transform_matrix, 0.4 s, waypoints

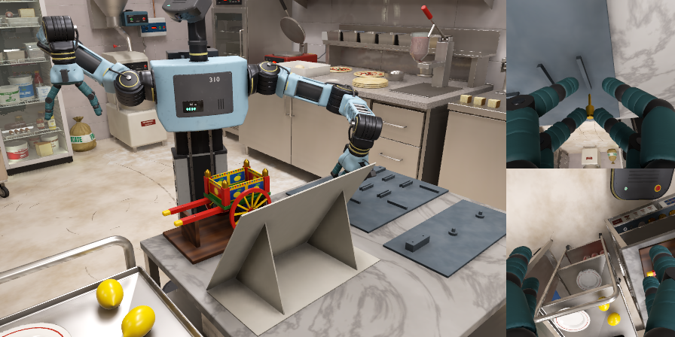R 263 -394 365, 0 0 -100, 0 100 0, 112, tips 19 -66 131, 19 66 131, -19 66 131, -19 -66 131. L 442 367 109, -37 -6 -93, 15 -99 0, 22, tips 19 19 131, 19 -19 131, -19 -11 131, -19 11 131. Base. Camera 1523 -227 645, -90 25 -37, 28 96 -2
right matrix: -1.000 -0.001 -0.002 0.263 -0.001 1.000 0.002 -0.394 0.002 0.002 -1.000 0.365; gripper: 0.112; thumb: 0.019 -0.066 0.131; index: 0.019 0.066 0.131; middle: -0.019 0.066 0.131; ring: -0.019 -0.066 0.131
left matrix: 0.918 0.145 -0.368 0.442 0.134 -0.989 -0.056 0.367 -0.373 0.002 -0.928 0.109; gripper: 0.022; thumb: 0.019 0.019 0.131; index: 0.019 -0.019 0.131; middle: -0.019 -0.011 0.131; ring: -0.019 0.011 0.131
base: 0.000 0.000 0.000

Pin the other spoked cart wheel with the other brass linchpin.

right matrix: -1.000 -0.001 -0.001 0.264 -0.001 1.000 0.003 -0.395 0.001 0.003 -1.000 0.365
left matrix: 0.902 -0.233 -0.363 0.434 -0.217 -0.973 0.084 0.347 -0.372 0.003 -0.928 0.112; index: 0.019 -0.020 0.131; middle: -0.019 -0.003 0.128; ring: -0.019 0.003 0.128
base: 0.000 -0.001 -0.001
